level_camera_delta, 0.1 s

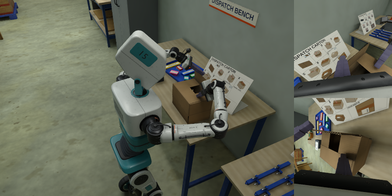R 323 995 1215, -24 76 60, 29 65 -70, 0. L 370 915 1369, 80 57 -20, -24 0 -97, 0. Base. Camera 2074, -2 64 77, 100 3 0

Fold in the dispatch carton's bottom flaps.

R500505500499500500501 L482505493500500501500 B500500500
